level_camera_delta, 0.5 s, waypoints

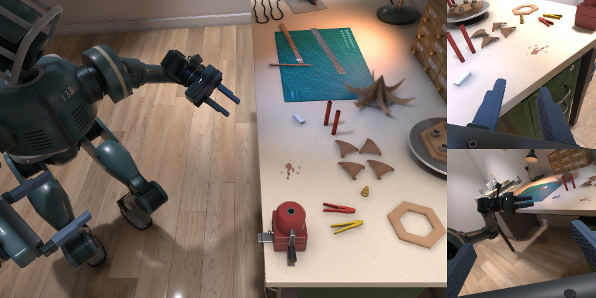R -338 499 369, 63 7 77, 74 23 -63, 110. L -28 607 735, 75 37 -55, -66 35 -66, 36. Camera 956, -6 73 69, 100 8 0

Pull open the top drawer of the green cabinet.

R500500500 L516642386566505497500
